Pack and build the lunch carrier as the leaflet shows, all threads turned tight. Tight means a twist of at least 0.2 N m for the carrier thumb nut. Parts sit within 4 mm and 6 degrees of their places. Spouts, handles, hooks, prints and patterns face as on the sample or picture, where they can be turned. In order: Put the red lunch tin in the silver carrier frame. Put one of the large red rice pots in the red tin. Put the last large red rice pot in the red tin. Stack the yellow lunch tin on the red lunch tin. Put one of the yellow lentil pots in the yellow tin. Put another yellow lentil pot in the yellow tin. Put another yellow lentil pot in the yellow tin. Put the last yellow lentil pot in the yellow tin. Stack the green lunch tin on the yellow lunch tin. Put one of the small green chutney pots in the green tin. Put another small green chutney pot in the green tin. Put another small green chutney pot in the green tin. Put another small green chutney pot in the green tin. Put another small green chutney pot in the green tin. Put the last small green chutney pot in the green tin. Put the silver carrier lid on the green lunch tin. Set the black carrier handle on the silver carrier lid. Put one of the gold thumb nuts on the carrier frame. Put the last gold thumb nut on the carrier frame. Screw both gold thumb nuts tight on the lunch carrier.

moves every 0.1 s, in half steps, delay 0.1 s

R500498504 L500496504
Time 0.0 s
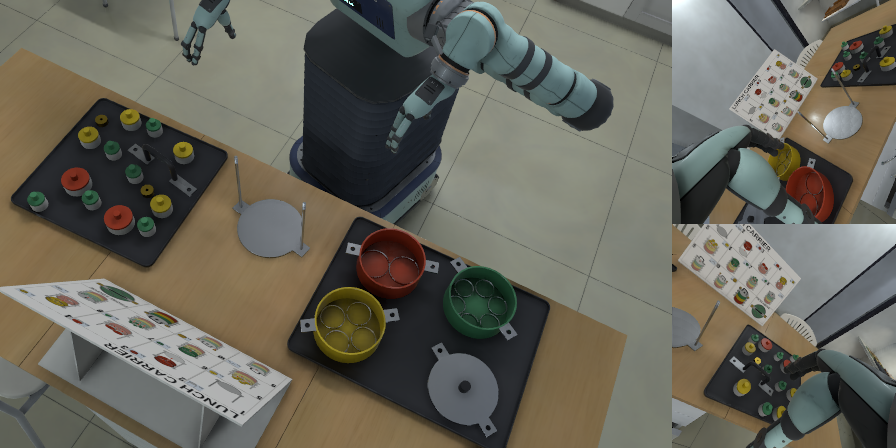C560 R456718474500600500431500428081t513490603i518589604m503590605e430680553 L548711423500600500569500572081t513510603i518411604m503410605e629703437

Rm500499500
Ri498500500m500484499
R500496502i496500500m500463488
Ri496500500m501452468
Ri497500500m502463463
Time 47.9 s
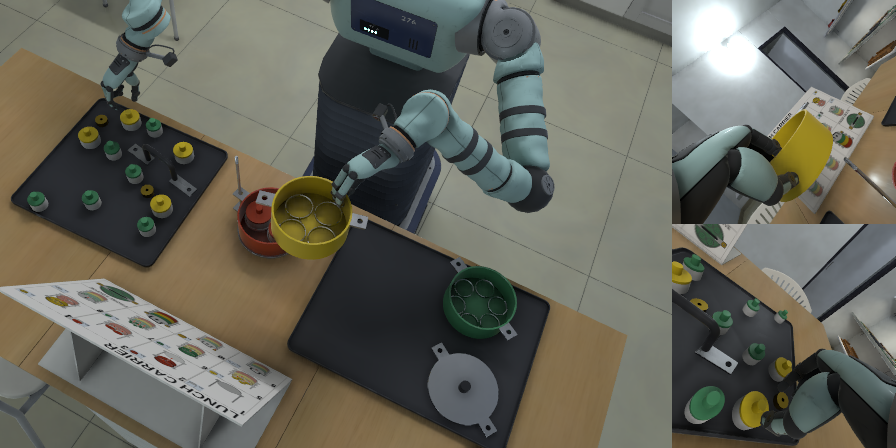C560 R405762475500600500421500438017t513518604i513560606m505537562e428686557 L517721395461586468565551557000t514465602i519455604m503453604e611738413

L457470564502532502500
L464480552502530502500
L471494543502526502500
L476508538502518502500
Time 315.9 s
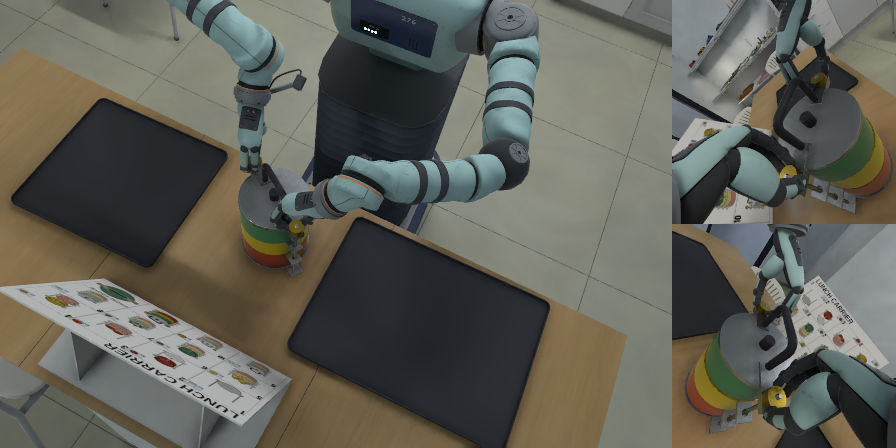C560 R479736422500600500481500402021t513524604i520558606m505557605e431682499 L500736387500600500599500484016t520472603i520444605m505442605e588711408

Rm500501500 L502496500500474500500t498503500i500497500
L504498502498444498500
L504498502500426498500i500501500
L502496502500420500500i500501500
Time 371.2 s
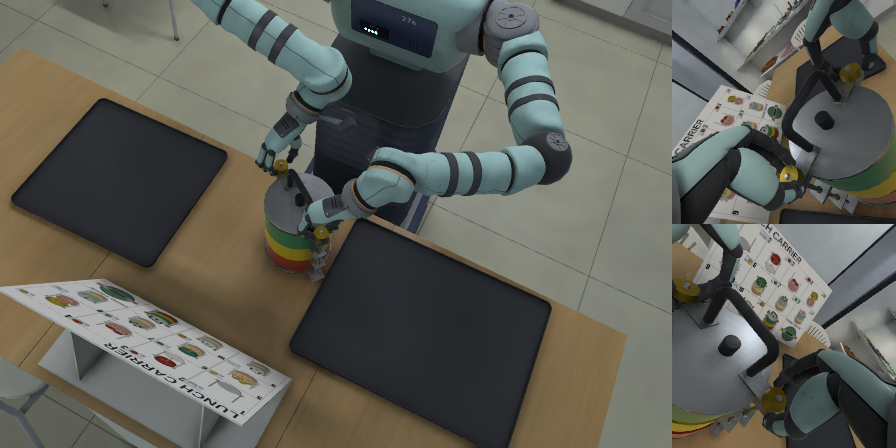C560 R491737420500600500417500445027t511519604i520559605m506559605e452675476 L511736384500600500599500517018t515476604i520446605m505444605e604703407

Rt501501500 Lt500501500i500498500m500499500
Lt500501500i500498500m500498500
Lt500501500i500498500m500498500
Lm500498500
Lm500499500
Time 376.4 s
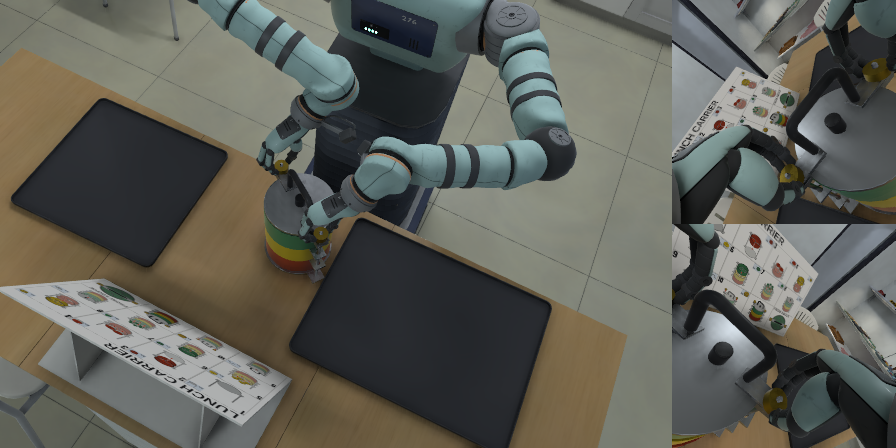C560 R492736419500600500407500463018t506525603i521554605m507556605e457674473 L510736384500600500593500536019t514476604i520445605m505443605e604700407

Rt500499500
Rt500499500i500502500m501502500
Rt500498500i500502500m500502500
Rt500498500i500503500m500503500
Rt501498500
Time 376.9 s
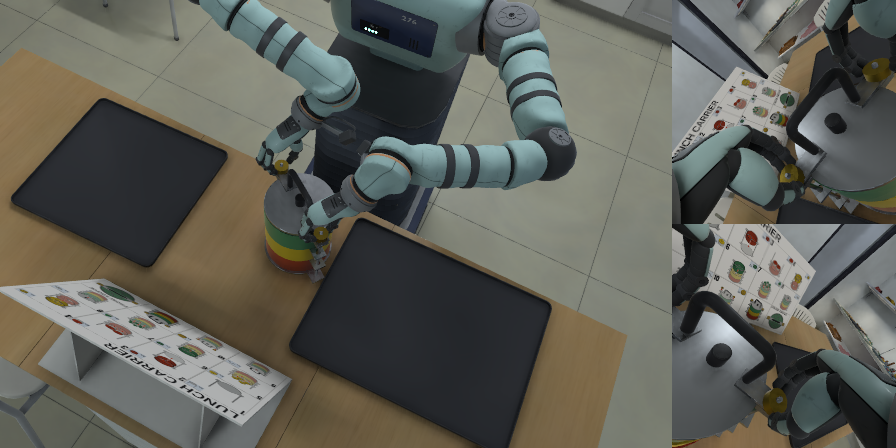C560 R492736419500600500407500464024t506521604i521557605m507559605e457674473 L510736384500600500593500536019t514476604i521445605m505443605e604700407

Rt503498500i500501500m499500500
Rt505499501
R500498504t505499501i499500500 Lt501483495i498508498m499509497
R499498506t504500501 Lt500494498i499503499m500503499
R499496506 Lt500501500i500499500m500499500
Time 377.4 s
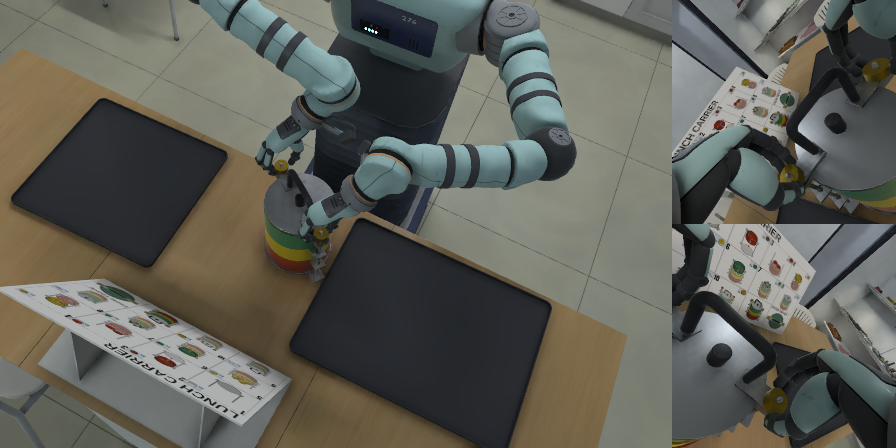C560 R492736419500600500407500464027t510519604i521559605m506559605e457674473 L510736384500600500593500536019t514476604i520445605m505443605e604700407

Rt502500500 Lt500501500
R500498504 Lt500501500i500498500m500498500
Lt500501500i500498500m500498500
Lt500501500i500498500m500498500
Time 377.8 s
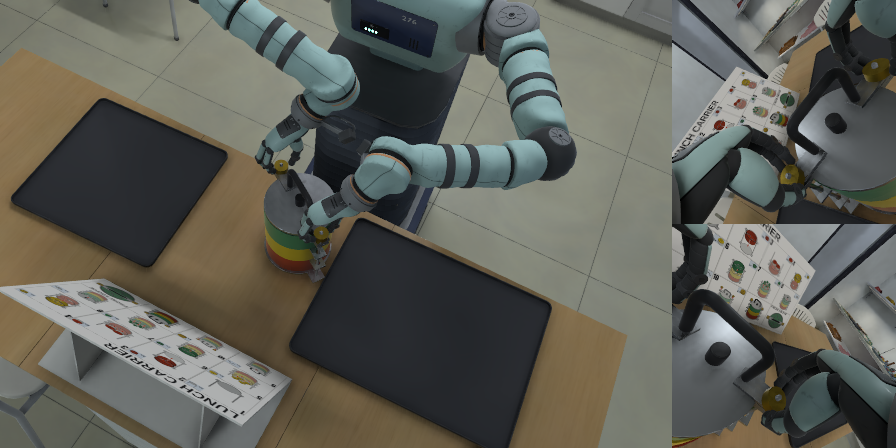C560 R492736420500600500407500464027t512519605i520559605m506559605e457674473 L511736384500600500593500536023t514478604i520443605m505442605e604700407

Lt500501500
Lm500501500
Lt500501500m500501500
hold
Lt499501500
hold
R500496502500494500500 L500496502500498500500
R500496502500478500500 L500496502500490500500
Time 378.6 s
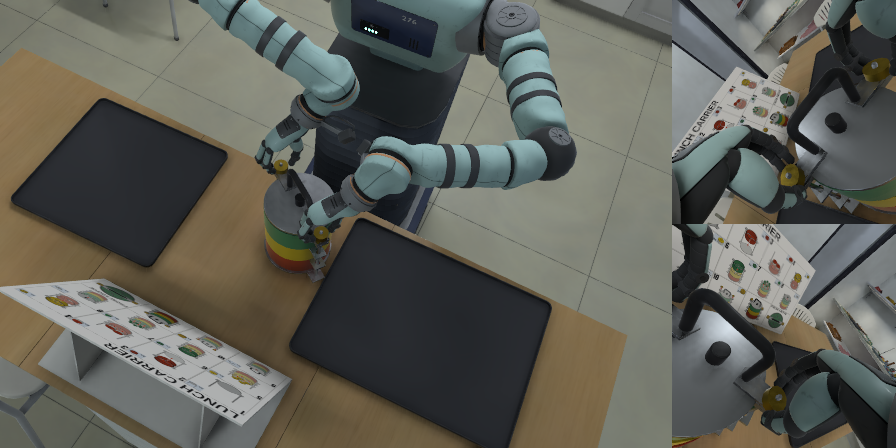C560 R492737420500600500407500464027t513519605i520559605m506559605e457674473 L510736384500600500593500536026t513480604i520441605m505441605e604700407

R500496502500456500500 L500498502500482500500
R498496504500436500500 L500496504500472500500
R498496504498426500500 L500496504500462500500
R498496504498426500500 L500496504500448500500
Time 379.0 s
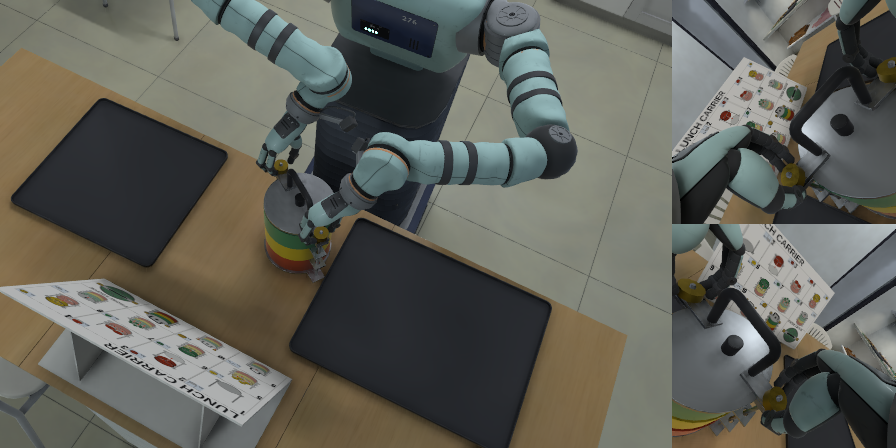C560 R492736420500600500422500437027t513519605i520559605m506559605e451675477 L510736384500600500588500548026t513480604i520441605m505441605e604698407

R500496502500436500500t500505500i500496500m499495500 L500496504500442500500t500496500i500505500m500505500
R500498502500456500500e467526523 L500496502498452500500t500495500e475470505
R500498502500474498500t500505500i500496500m500495500 L502496502498468500500i500505500m500505500
Rt500503499i500499499m500499499 L502496502500484500500i499501499m500502499
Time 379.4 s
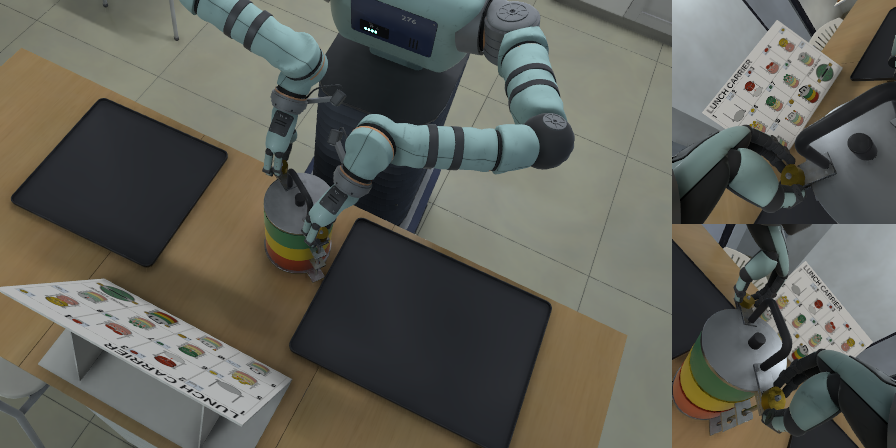C560 R491736420499600500459500409022t513522605i520557605m505556605e441679485 L510736384500600500563500577022t513479605i521444605m505443606e600692408

R502498502500498500500t501516495i499492498m500494497 L502498500500502500500t502483495i498507498m499508497
Rt503528489i498486496m499488495 L504498500500524500500t504472489i498512496m499513494
Rt503531486i498484495m499486494 L504498500500540500500t505467485i498515495m499515493
L504496498500548500500
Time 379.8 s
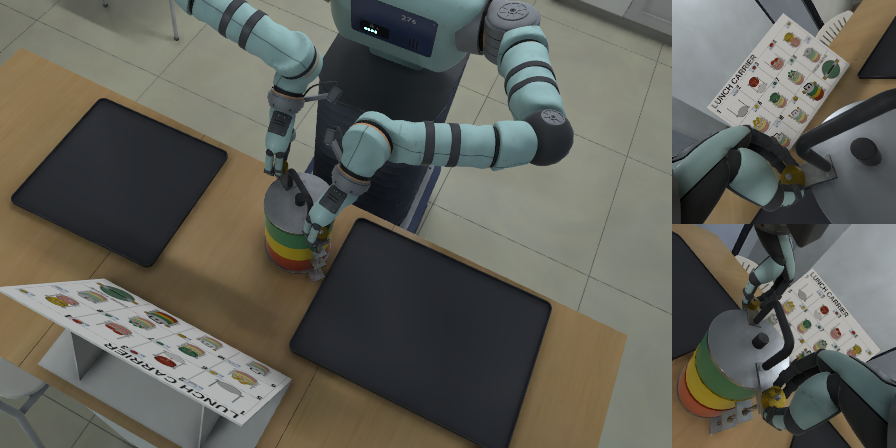C560 R491736420500600500464500407019t513524604i520557605m505555605e440680486 L510736384500600500564500577019t513477604i520445605m505444605e600692408

Rt503531486i497482494m500485493 L504496496500552500500t502469486i497516494m500516493
L502496496500552500500t499470486
Ri497483494 L502496498500550500500
Rt503529487m499486494 L502496500500548500500
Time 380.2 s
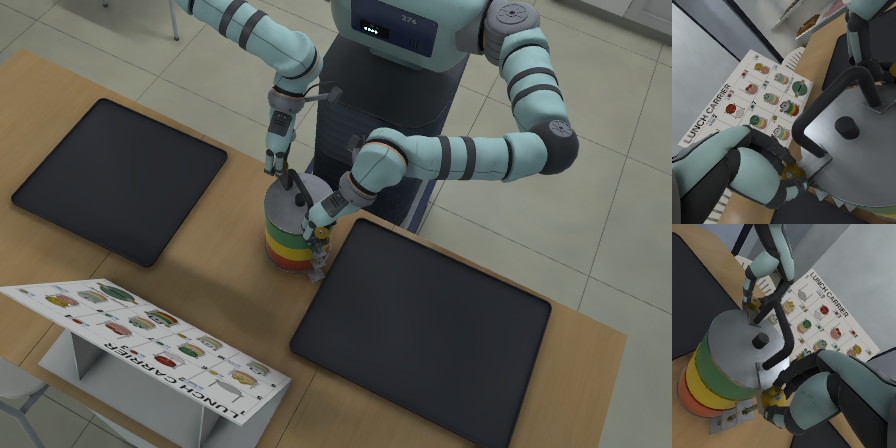C560 R491736420500600500464500407018t513524604i520556605m505554605e440680486 L511736384500600500588500548017t520475604i520446605m504446605e604697407

Rt503528488i498484495m499487495 L500496502500542502500t492470486i498517494
Rt502526489i498485495m499488495 L500496502500532502500t489471486
Rt502525490i498486496m500489496 L500496504500522500500t495482494i499511497m500507497
Lt497498500i499502500m500501500
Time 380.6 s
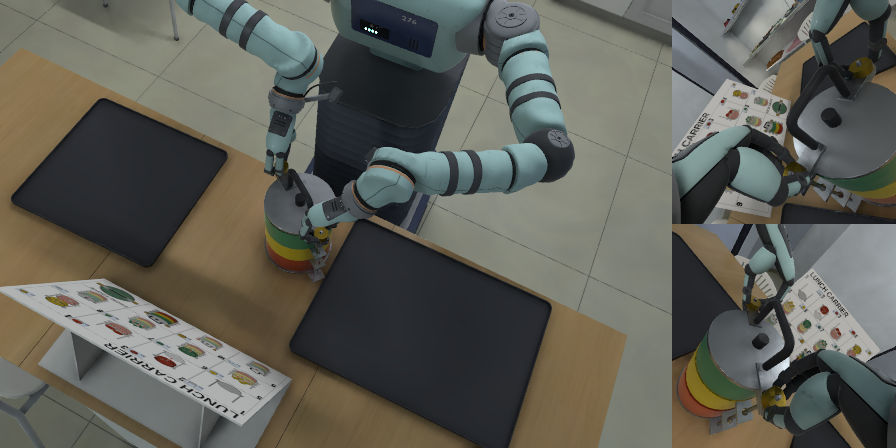C560 R491736420500600500464500407018t513524604i520556605m505554605e440680486 L511736383499600499598501520014t526473603i520445605m504448604e604701407

Ri498487496 Lt499501500i499500500m500498500
Rt502524491m500490496 Lt498502500i500499499m501497500
Rt502522492i498488496 Lt498502500i500498499m501497500
Rt502521492 Lt498503500i500497500m500497500
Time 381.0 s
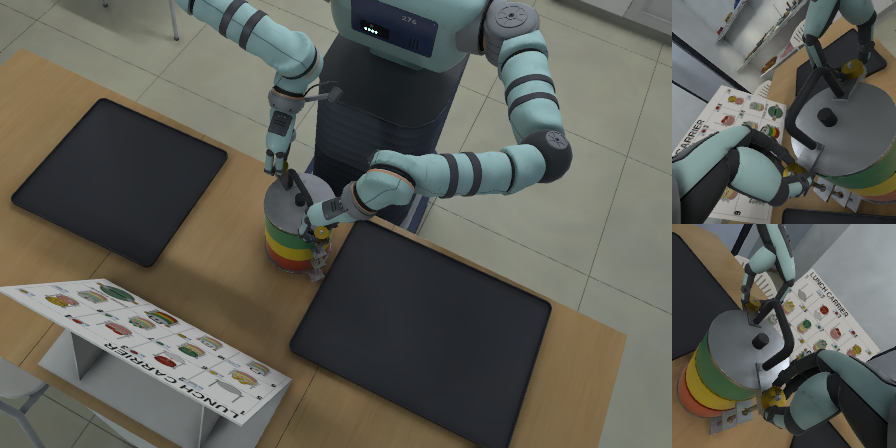C560 R491736420500600500464500407018t512524604i521556605m505554605e440680486 L510736383500600499599500516018t526476603i519443606m504446605e603702407

Ri498489496m500491496 Lt498503500i500497500m500497500
Li500499500
Rt502522492i497488496m500490496 Lt497502500
Rt503526490i497486496m500488495 L502496504t493501501m501499500
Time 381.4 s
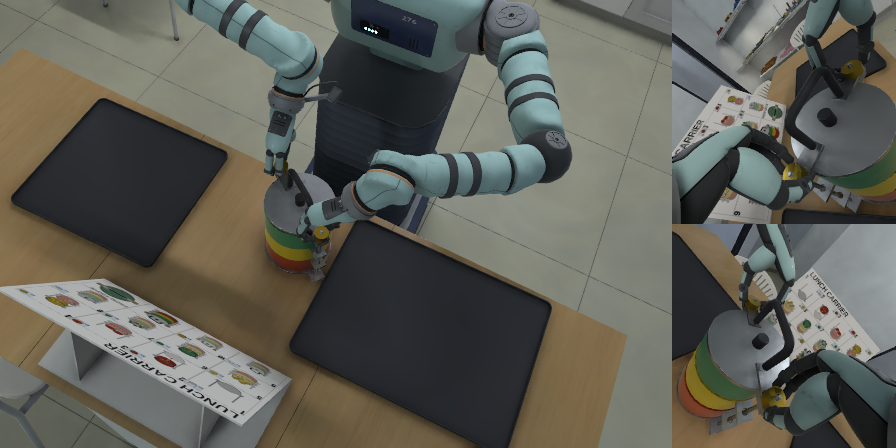C560 R491736420500600500464500407018t512524604i521556605m505554605e440680486 L510736383500600499599500516025t524479603i519441605m504443605e603702407

Rt503527488i497485495 Lt492501501m501499500
Rt503528488m500487494 L501496506t492501501
R502496502500508500500t504530486i498483494m499486493 Lt494497500i501503500m501503500
R504496502500526500500t504531486 Lt496496500i501504500
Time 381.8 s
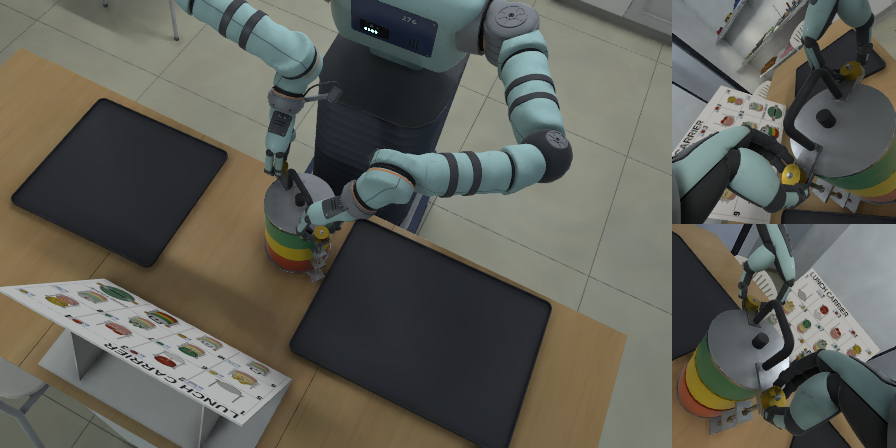C560 R491736420500600500463500407018t513524604i520556605m506554605e440680486 L511736384500600499599500516027t515480604i519441605m505442605e603702407

R504498500500540500500 Lt498495500i500504500m500504500
R504496498500546500500i497483494 Lt499501500i500504500m500499500
R504496498500550500500 Lt500491498i499503499m500504499
R504496498500552500500 Lt502478492i499509497m499510496
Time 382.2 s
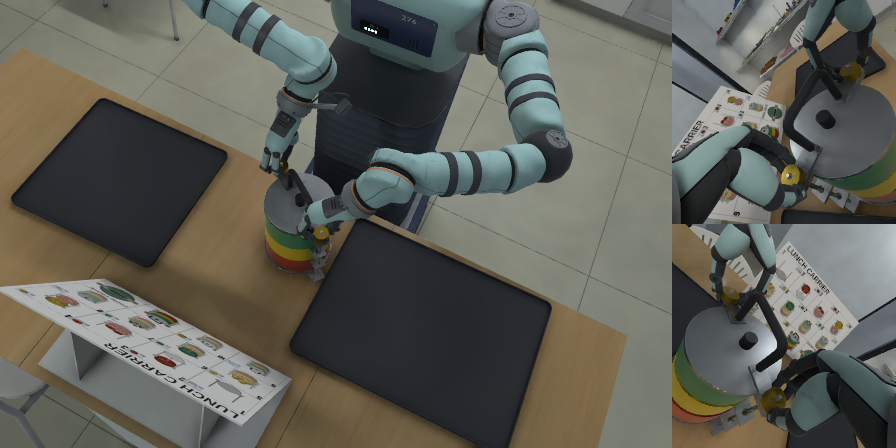C560 R491736420500600500437500422017t508525604i521555605m504554605e445677481 L510736384500600499599500516023t513479605i520444605m505443605e603702407

R502496498500550500500t511530486 Lt503472489i498511496m499513495
R500496500500546500500 Lt502477492i499509497m499511496
R500496500500540500500t515531486m501485493 Li498510497m500512495
R500496500500532500500
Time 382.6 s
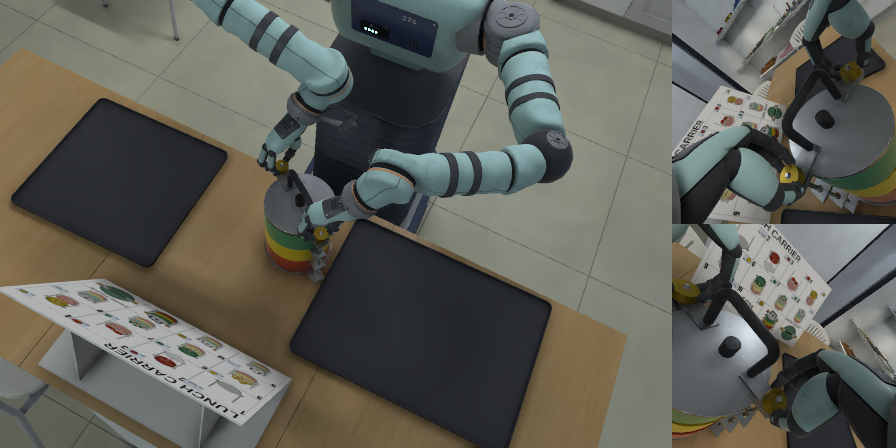C560 R492736419500600500414500449015t505526603i522553605m504554604e453675475 L511736384500600499599500516019t514476604i520445605m505444605e604702407

R500496500500522500500t510519494i497491497m500491497
R502496500t502504499i499498499m499498499 Lt502477491i499510497m500513495
Rt500499500i500501500m499501500 Lt502474489i499512496m500514494
Rt500499500i500502500m499501500
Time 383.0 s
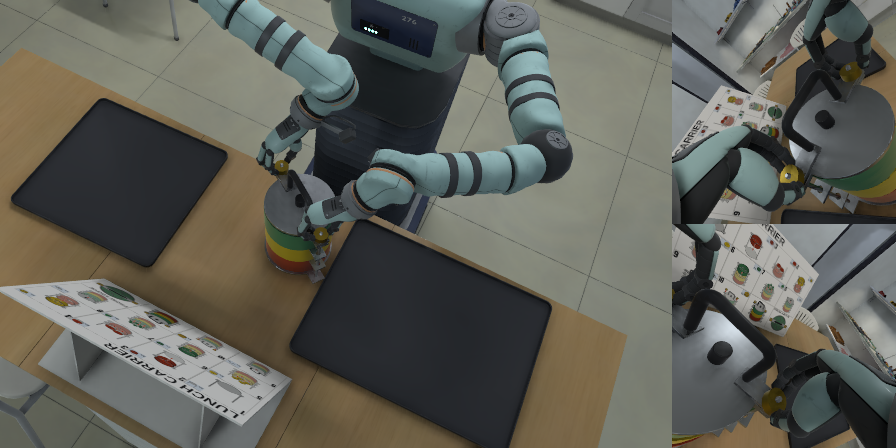C560 R492736419500600500408500461017t504524603i521554605m505555605e456674473 L511736384500600499599500516019t514476604i520446605m505444605e604702407

Rt501499500i500502500m499502500 Lt501479492i498509497m500512495
Rt501498500i500503500m499502500 Lt501476491i498511497m499514495
Rt502497500i500503500m499504500 Lt501473489i497512496m499515494
Rm499502500
Ri500501500m499500500 Lt500479492i498509497m500512495
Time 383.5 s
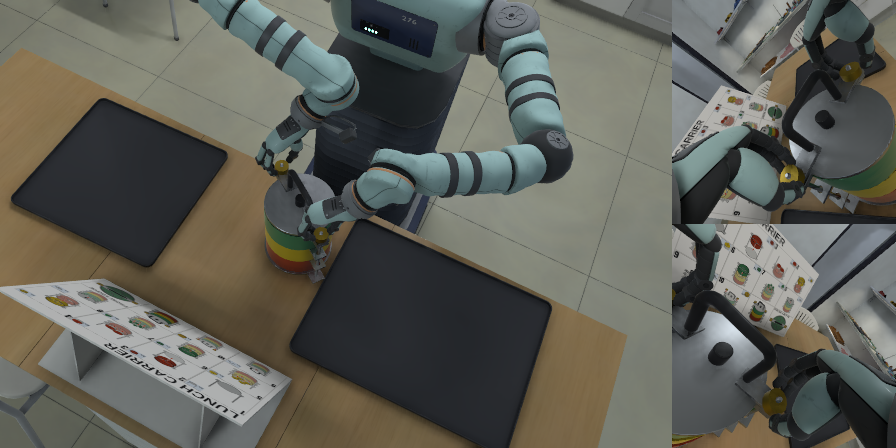C560 R492736419500600500408500461024t504521603i522558605m504558605e456674473 L511736384500600499599500516018t514476604i520446605m505444605e604702407

Rt504499500i499500500m501500500
Rt506499501i499500500
R500496504i499501500
R499496506t504500501 Lt500487496i499506498m500508497
R499498506 Lt500498500i500501500m500501500
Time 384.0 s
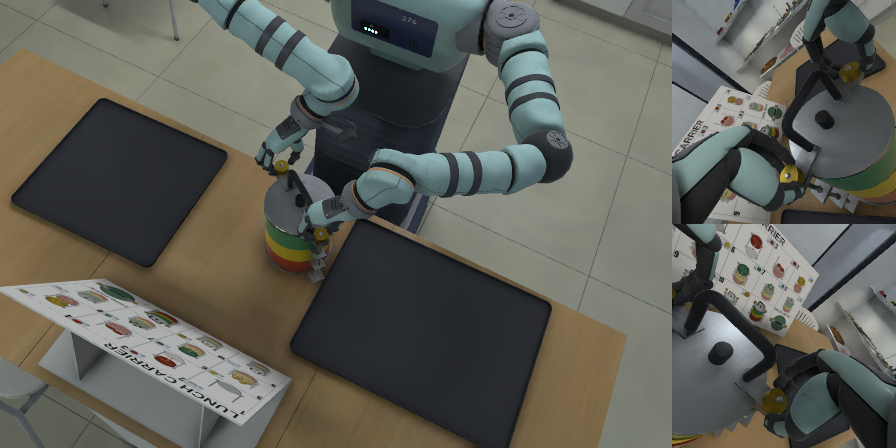C560 R492736419500600500408500461027t510519604i521558605m505559605e456674473 L511736384500600499599500516018t514476604i520446605m505444605e604702407

R497498506t502500500 Lt500501500i500499500m500499500
Lt500501500i500498500m500498500
Rt501500500 Lt500501500i500498500m500498500
Lt500501500i500498500m500498500
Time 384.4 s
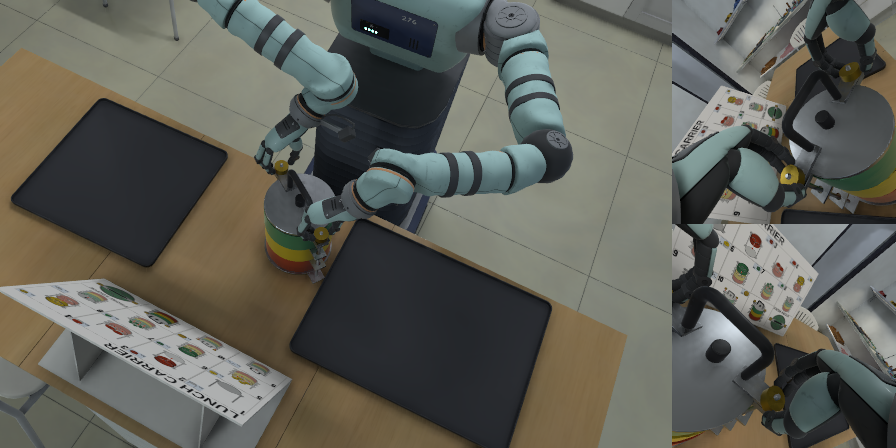C560 R491736420500600500408500461027t512519604i520559605m505559605e456674474 L511736384500600499599500516024t513479604i520443605m505442605e604702407

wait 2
Lt500502500m500501500
Lm500501500
Lm501500500
Li500499500
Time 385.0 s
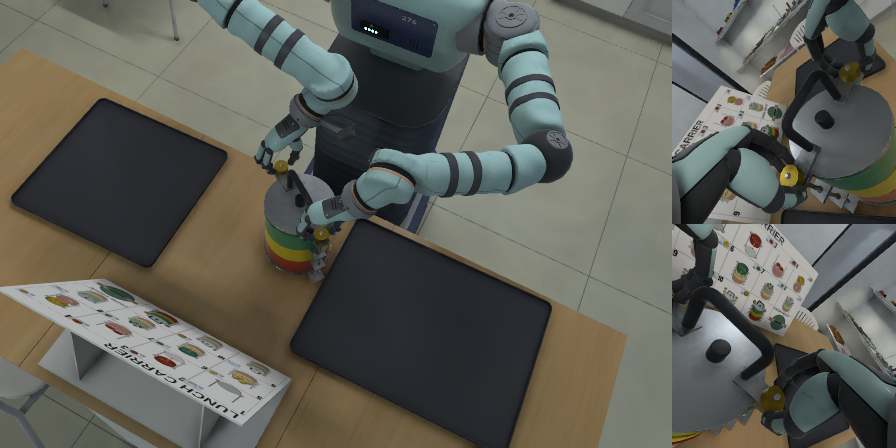C560 R491736420500600500408500461027t512519604i520559605m505559605e456674474 L511736384500600499599500516026t513480604i520442605m505441605e604702407

Lt499500500
hold
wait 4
R500498502500480500500 L500498502500490500500
R500498500500456500500 L498498502500474500500
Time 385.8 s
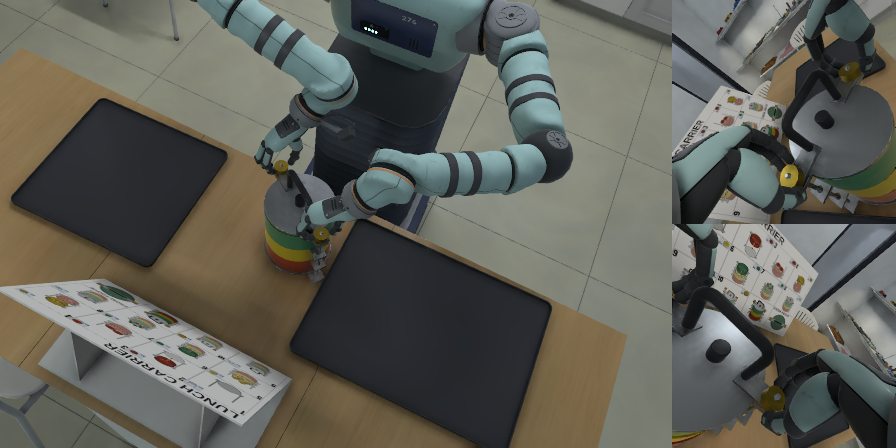C560 R491736420500600500408500461027t512519604i520559605m505559605e456674474 L511736384500600499599500516027t513481604i520441605m505441605e604702407

R498496502498430500500e450522533 L498496504500442500500
R498496504498410500500 L500496504500412498500
R497498506500406500500 L500494504500400500500
R498498504500414500500t500502500i500499500m501498500 L498496504500400502500t500497500i500502500m500503500
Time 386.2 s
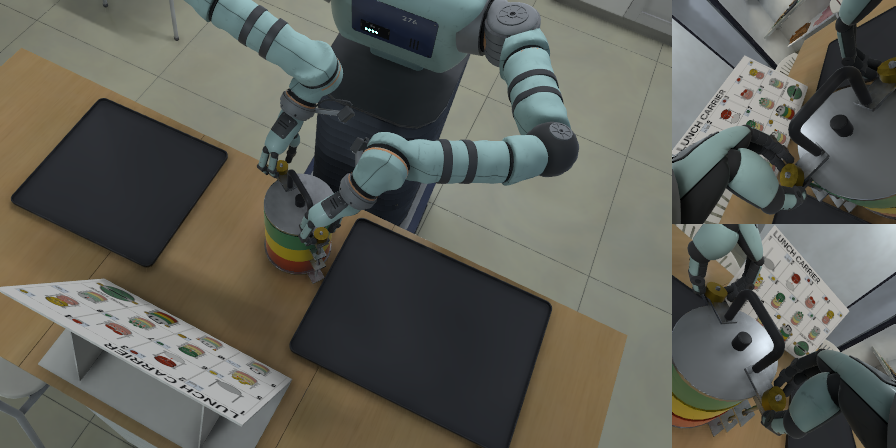C560 R491736419500600500438500422027t512519604i520559605m505559605e446677481 L511736384501600500584499555027t513481604i520441605m506441605e603696407

R500496502498440500500t500505500i500501500m501496500 L498496502498418502500t500495500i500504500m500505500
R502496500498470498500 L500496500498440500500i500504500m500501500
R502498500500488498500t500504500m500495500 L504496502500468500500t500498500i500504500
Rt500503499i499499500m500498499 L504496502500492500500t501493498i500502499m500504498
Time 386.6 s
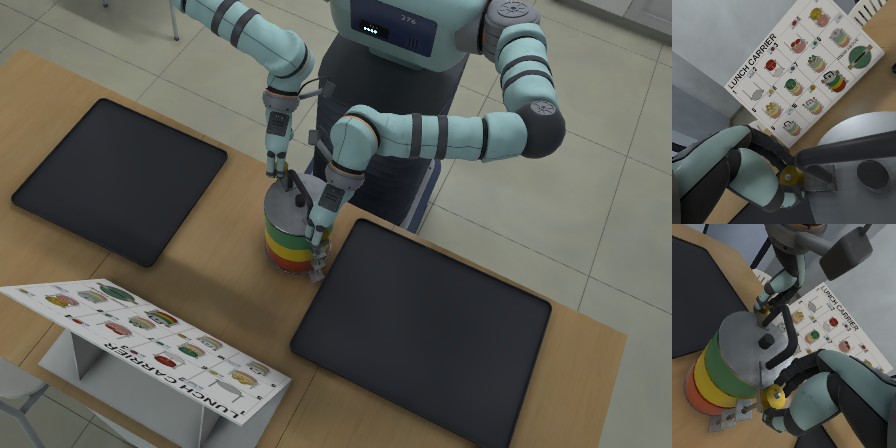C560 R491736420500600500479500402023t513523604i521560605m506556605e437681489 L510736384500600499537501593023t512479605i520444605m506442606e594687409

Rt501512496i499494499m499495498 L504498502500518500500t502482495i499507498m499511496
Rt502521493i498490498m499491496 L504498502500538500500t503477492i498510497m499514495
Rt502523492i499489498m499490496 L504496500500548500500i498510497
Rm500490496 L504496498500550500500i498511496
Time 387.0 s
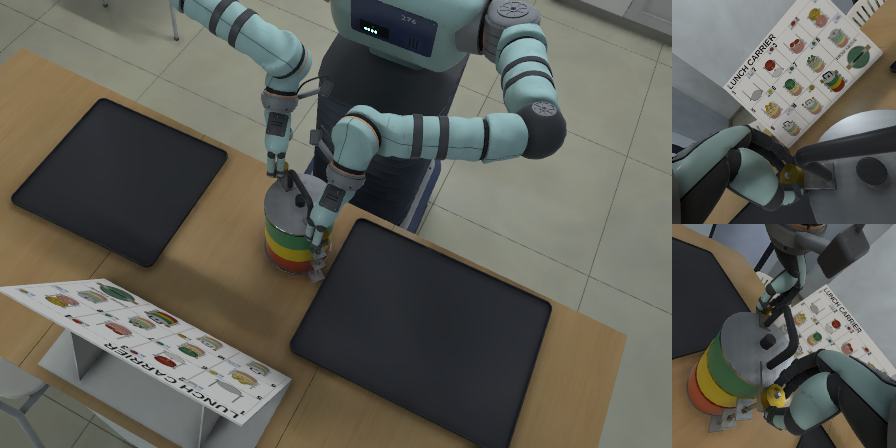C560 R491737420500600500481500402019t512525604i520558605m505554605e437682489 L510736384500600499546501589019t513476604i520445605m505443605e597689409

Rt503524490i499488497m500489495 L504496500500550500500t499479492
Rt504527488i498487496m500488495 L502496500500550500500t498476490i499513496m500512495
Rt504529486i498486495m500487494 L502496500500548500500t496473488i499515495m500513494
Rt504528487 L502496500500542500500t495471486i498517494m500515493
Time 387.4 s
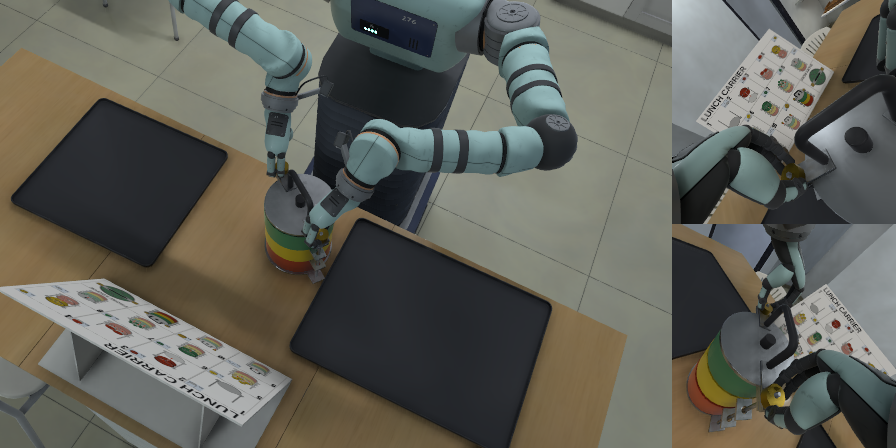C560 R491737420500600500481500402017t512526604i520558605m505554604e437682489 L510736383500600500576500565018t519475604i519444605m504445605e603694407

Rt503521492i498489497m500490496 L502496500500534500500i498515495
Rt502518493i498490498m499492497 L502496500500524500500t495479491i498511496m501512495
R502496502t502519493 L504496500500514500500t497493498i500504499m501504499
Ri499490497 Lt499501500i500499500m500499500
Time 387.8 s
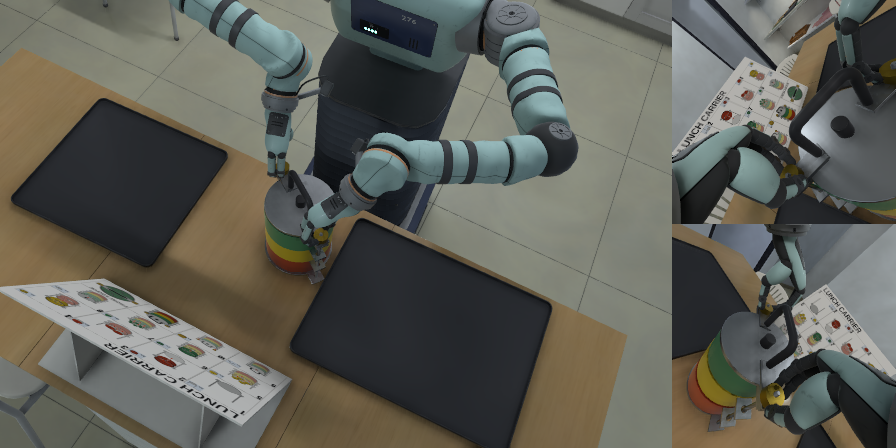C560 R491737420500600500481500402017t513526604i520558605m506554605e437682489 L510736383500600499590500544015t521473603i521446605m503445605e604698407

Lt498502500i500499500m500498500
Lt497503500i500499500m500498500
Lt498503500i500499500m500498500
hold
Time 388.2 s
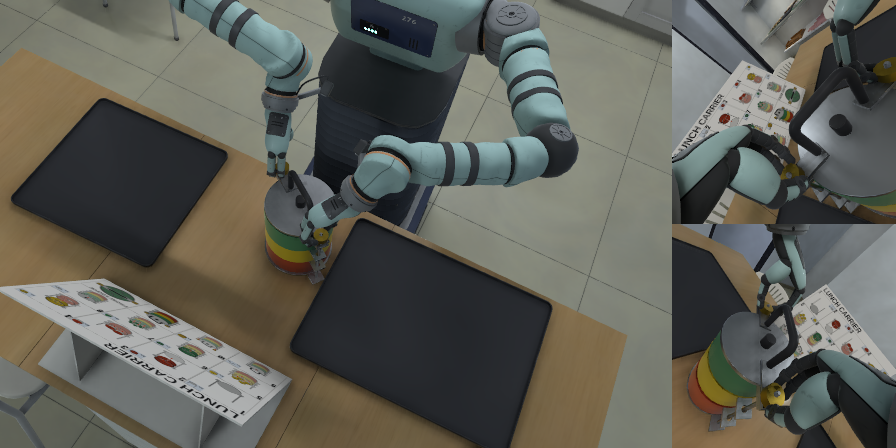C560 R491736420500600500481500402017t513526604i520559605m505554605e437681489 L511736383500600499591500542020t521475603i521443605m503443605e604698407

Lt499502501m500499500
Lt499501500i500500499
L500498504t499500500
L499498506m500501500
L499496506t499500500
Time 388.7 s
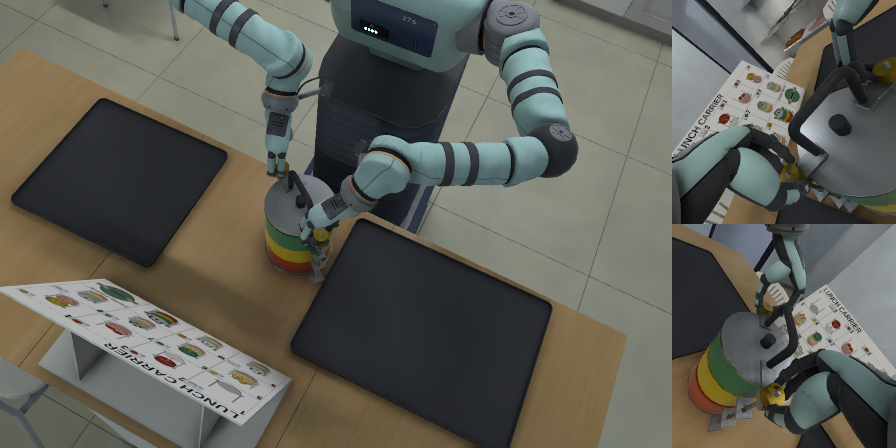C560 R491736420500600500481500402017t513526604i520559605m505553605e437681489 L510736383500600499591500542023t519478604i521443604m503442605e604698407

R502496502500504500500 Lt494500501i499500501m502502500
R502496502500520500500 Lt494498501i499502501m502499500
R504496500500536500500 L502496504
R504496500500546500500 Lt498501500i500504500
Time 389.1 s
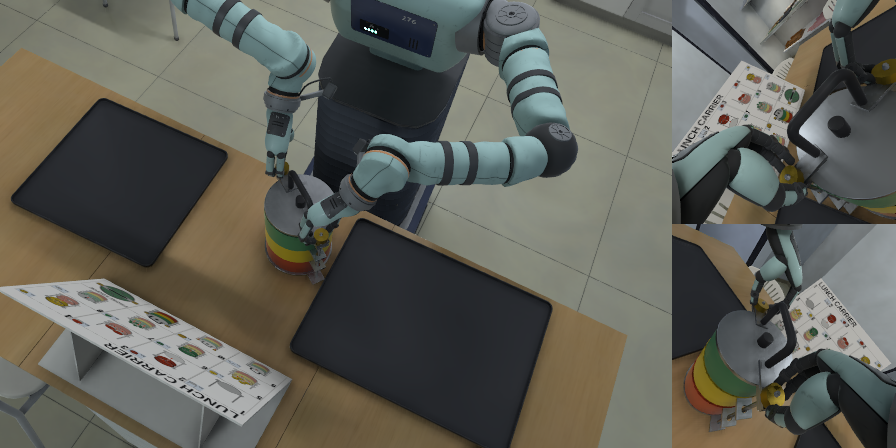C560 R491737420500600500471500404017t512526604i521558605m505553605e438681488 L510736384500600499591500542023t514478605i520443605m505441605e604698407

R504496500500550500500t504520492i498489497m500491496 Lt499495499i500502500m500504499
R504496498500550500500t506522490i497487496m500490495 Lt501483495i499507498m500509497
R502496498500550500500t508525489i497486496m500488495 Lt501481494i499507498m500510497
R502496500500548500500t510527488m500487494 Lt502480493i498509497m500511496
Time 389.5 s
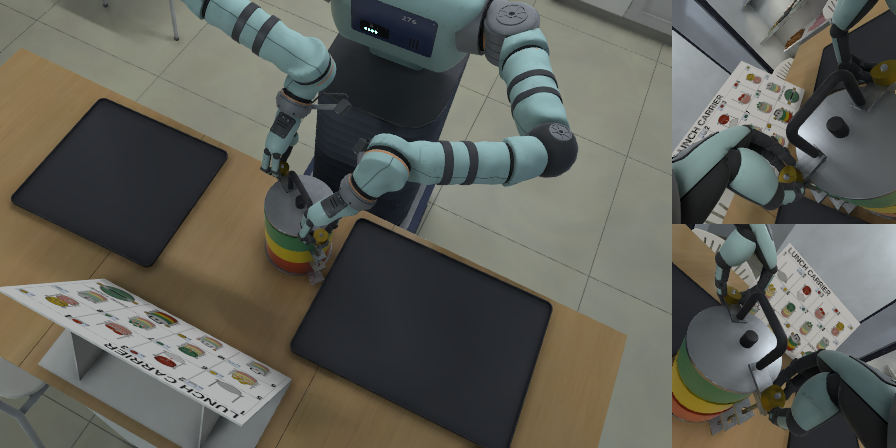C560 R491737419501600500438500422016t507527603i520557604m505553604e445677481 L510736384500600499591500542019t513475604i520446605m505442605e604698407

R502496498500542502500t510529487i498484495m500487495 Lt501480492m500512495
R502496498500534502500t511529487i498484495 Lt501480492i499508497m500514495
R504496498500524500500t509522492i498488497m499492497
R502496498500512500500t504507498i499497499m499497499
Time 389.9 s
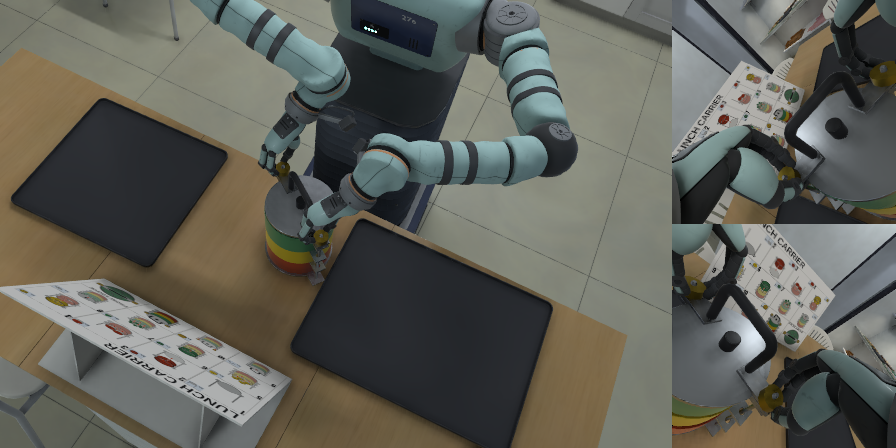C560 R491737419500600499418499443011t506529603i521555604m506550604e452675476 L510736384500600499591500542015t515472603i520448604m505442605e604698407

R502496500500504500500t502499500i499501500m500501500
R502496500t502498500i499502500m500502500
Rt502498500i499503500m500503500 Lt499482493i499506498
Rt502498500i500503500m500503500
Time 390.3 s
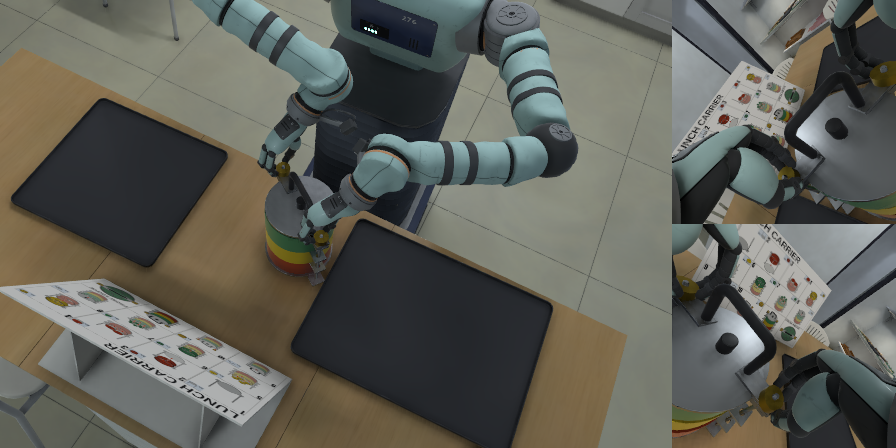C560 R491737419500600499416500446017t505525603i520557605m505552604e453675475 L510736384500600499591500542014t515472603i520449604m505442605e604698407

Rt502498500i500503500
Rt503498500i500501500
Ri500498500
R500496504i500496500
Lt498487495i499504499m500511496
